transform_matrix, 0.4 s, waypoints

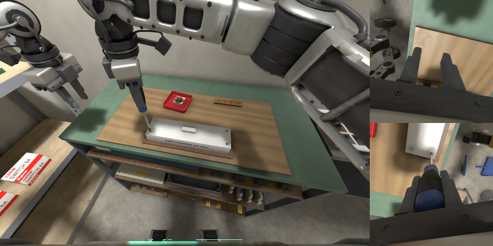R 403 124 209, 0 0 -100, -96 -28 0, 29. L 444 335 169, 0 0 -100, 98 -20 0, 32. Base. Head 0 50. Camera 117 0 450, 64 0 -77, 0 -100 0
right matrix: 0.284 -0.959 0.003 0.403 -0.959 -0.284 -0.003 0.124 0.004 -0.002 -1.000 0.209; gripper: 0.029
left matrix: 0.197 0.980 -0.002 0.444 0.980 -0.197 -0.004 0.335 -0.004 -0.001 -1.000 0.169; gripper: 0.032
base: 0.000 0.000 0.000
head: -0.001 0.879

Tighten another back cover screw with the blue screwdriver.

right matrix: 0.926 -0.377 -0.001 0.404 -0.377 -0.926 -0.004 0.124 0.001 0.004 -1.000 0.208; gripper: 0.000
head: 0.000 0.878
